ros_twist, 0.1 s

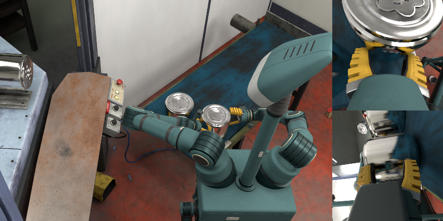R 570 -38 90, -10 99 0, 0 0 -100, 64. L 488 111 92, 40 -66 -64, -86 -52 0, 67. Camera -855 435 1812, 65 -6 -76, -2 -100 6

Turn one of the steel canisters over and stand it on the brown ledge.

right_twist: {linear: {x: 0.000, y: 0.000, z: 0.000}, angular: {x: 0.00, y: 0.00, z: 0.00}}
right_gripper: {position: 0.059}
left_twist: {linear: {x: -0.003, y: -0.004, z: -0.006}, angular: {x: 0.00, y: 0.03, z: -0.01}}
left_gripper: {position: 0.061}
